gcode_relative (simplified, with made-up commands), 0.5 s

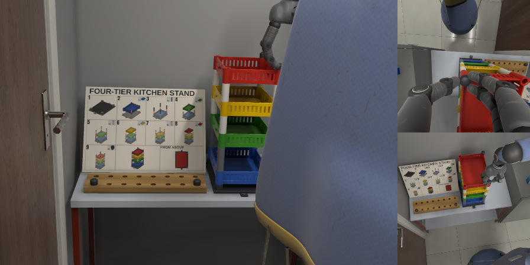R 586 -214 420, 2 6 -100, 40 91 6, 17, tips 0 -20 175, 15 19 177, -15 19 177. Camera -477 667 641, 82 -47 -31, -48 -87 5

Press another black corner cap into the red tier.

G91 G1 X4.3 Y9.2 Z37.2 A0.0 B0.0 C0.0 S20.2
M100 (thumb) 0.0 -1.9 1.0
M100 (index) 0.0 3.2 0.1
M100 (middle) 0.0 3.3 0.2
